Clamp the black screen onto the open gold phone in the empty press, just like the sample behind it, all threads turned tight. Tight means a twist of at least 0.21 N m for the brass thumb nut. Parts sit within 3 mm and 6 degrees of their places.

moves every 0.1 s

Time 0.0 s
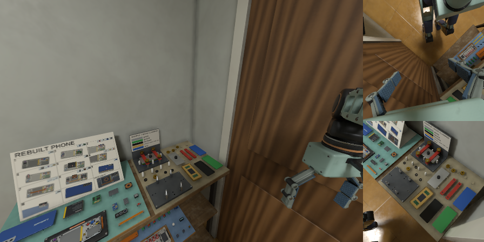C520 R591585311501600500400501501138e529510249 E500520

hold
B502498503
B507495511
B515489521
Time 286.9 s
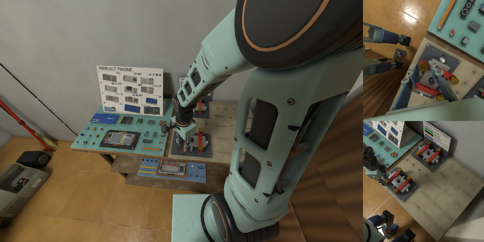C549 R503641333501600500432500573035e526503283 E500549

R500500500500439500500
R500500500500440501500
R500500500500441501500
R501500500500440500500
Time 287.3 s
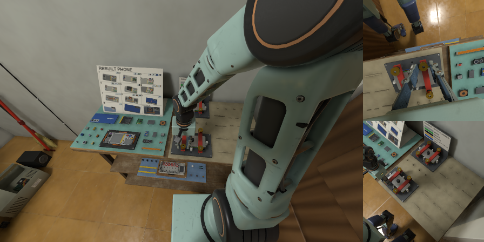C549 R503641333500600500400500492035e528503284 E500549

R500500500500441500500
R500500500500441500500
R500500500500441500500
R500500500500439500500
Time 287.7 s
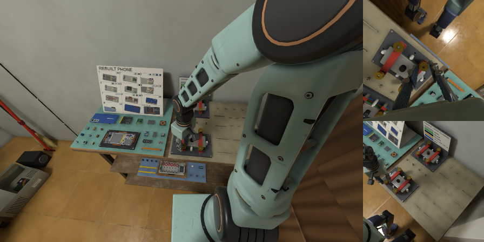C549 R503641333500600500443500418035e531503285 E500549

R500500500500440500500
R500500500500440500500
R500500500500440500500
R500500500500440501500
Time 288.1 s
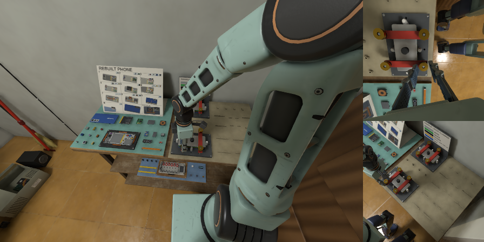C549 R503641333501600500529500404035e534504287 E500549

R500500500500440501500
R500500500501440500500
R500500500501440500500
R500500500500442500500
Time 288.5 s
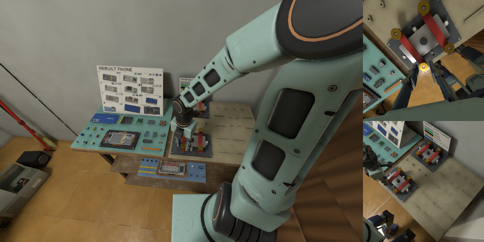C549 R503641333501600501593500462035e539505289 E500549

R501500500500449500500e518506509
R500500500500461500487
R500500500500492500500
R500500500500525500500
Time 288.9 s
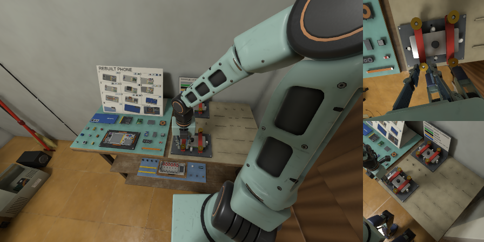C549 R503641333501600500600499495027e544506291 E500549

R500500500500546500500
R500500500500556500500
R500500500500559500492
R500500500500560500500
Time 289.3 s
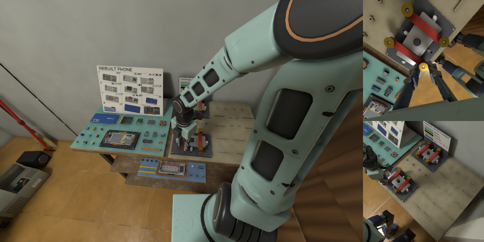C549 R503641333500600500565500424027e538505288 E500549

R500500500500561500500
R500500500499560500500
R500500500499560500500
R500500500499561500500
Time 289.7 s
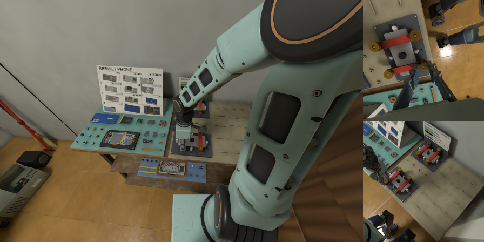C549 R503641333500600500481500402027e533504286 E500549

R500500500500560499500
R500500500499560499500
R500500500499560500500
R500500500500560500500
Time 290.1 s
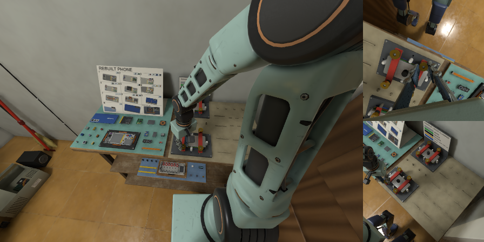C549 R503641333500600500411500454027e530503285 E500549

R500500500500560500500
R500500501500560500500
R500501501500560500500
R500501500500560500500
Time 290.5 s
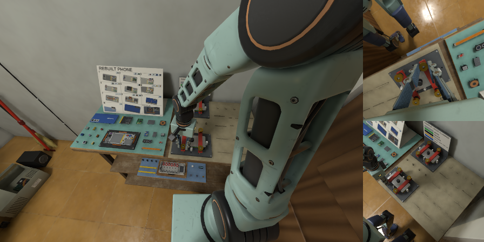C549 R503641333500600500409500541027e527503284 E500549

R500501500500560500500
R500501500500559500500
R500501500500560500500
R500501500500560500500
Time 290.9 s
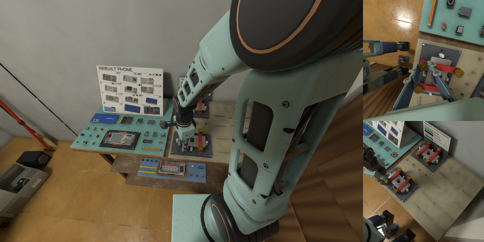C549 R503641333500600500474500597027e524503282 E500549

R500501500499559500500
R500501500499559500500
R500501500499552500500e499501500
R500501500500541499500
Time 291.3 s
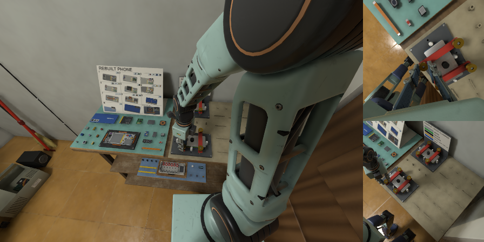C549 R503641333500600500545500589027e522503282 E500549

R500501500500524500500
hold
R500500500500501500500
hold
hold
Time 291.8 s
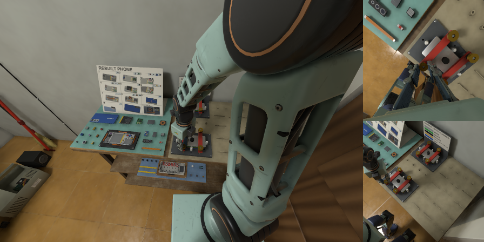C549 R503641333500600500563500578027e522503281 E500549

R500500500500491500510
R501500500500480500508
R501500500500463500500
R500500500500449500500
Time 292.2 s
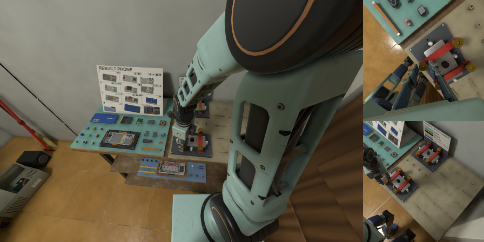C549 R503641333500600500537500593035e523503282 E500549

R500500500500443500500
R500500500500441500500
R500500500500440500500
R500500500500441500500
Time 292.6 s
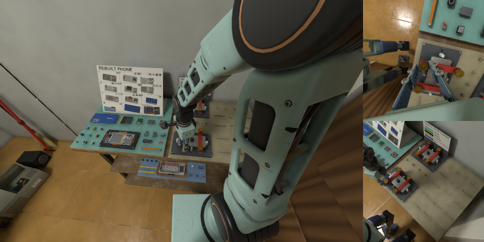C549 R503641333500600500453500588035e525503282 E500549

R500500500500441500500
R500500500500441500500
R500500500500441500500
R500500500500441501500
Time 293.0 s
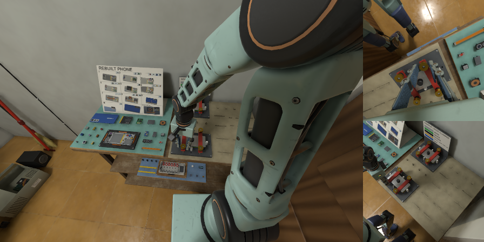C549 R503641333501600500405501531035e527503283 E500549

R500500500500440500500
R500500500500441500500
R500500500500440500500
R500500500500440500500
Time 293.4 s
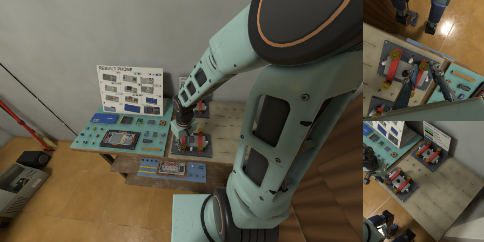C549 R503641333500600500416501446035e530503284 E500549

R500500500500442500500
R500500500500441500500
R500500500500441500500e512501506
R500500500500442500500
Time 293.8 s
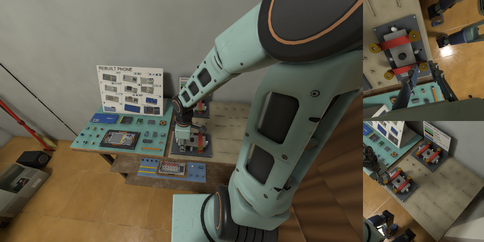C549 R503641333501600500489500401035e534504286 E500549

R500500500500442501500
R500500500500443501465
R500500500500457500500
R500500500500472500500
